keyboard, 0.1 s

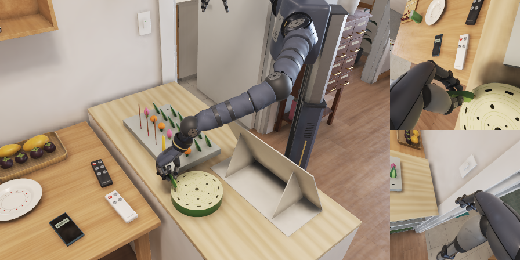R 108 504 1662, 0 100 0, -100 0 6, 96, tips 15 -12 123, 21 106 124, 4 106 125, -13 107 122, -28 104 102. L -73 851 850, 17 97 -19, 98 -18 -4, 6, tips 15 -36 125, 24 -57 125, 7 -57 125, -10 -41 61, -21 -40 56. Base. Camera 959, 1 60 80, 100 -2 0

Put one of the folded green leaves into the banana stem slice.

L> f1 s1 x6
